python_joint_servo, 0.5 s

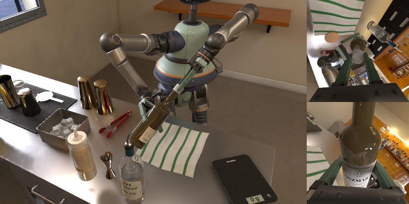R joints -46 127 -2 128 -32 -80 -75, 508 -382 161, 99 -15 3, -13 -70 70, 76. L joints 131 -11 -119 68 -18 33 115, 456 -251 280, 18 -73 -66, 86 -22 47, 32. Torso joints 383. Camera 1181 -593 821, -75 24 -61, 32 95 -2
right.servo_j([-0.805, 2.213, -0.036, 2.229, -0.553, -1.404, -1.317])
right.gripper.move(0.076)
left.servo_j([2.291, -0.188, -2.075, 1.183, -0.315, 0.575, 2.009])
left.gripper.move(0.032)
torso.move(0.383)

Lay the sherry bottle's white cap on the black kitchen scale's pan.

right.servo_j([-0.798, 2.215, -0.039, 2.233, -0.551, -1.405, -1.322])
right.gripper.move(0.066)
left.servo_j([2.358, -0.089, -2.059, 1.276, -0.312, 0.608, 2.003])
left.gripper.move(0.000)
